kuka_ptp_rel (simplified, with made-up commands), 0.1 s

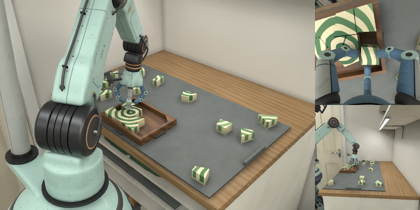R joints -33 37 100 7 47 -19, 383 295 926, -18 4 -98, 67 74 -9, 45, tips 0 -31 133, 26 15 132, -26 15 132. Torso joints 313. Base. Camera -275 -591 1592, 58 63 -52, 73 -69 -3

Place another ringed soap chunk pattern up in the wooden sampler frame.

PTP_REL {A1 -0.20, A2 -0.23, A3 0.49, A4 0.06, A5 -0.28, A6 0.14}
GRIP(45.6)
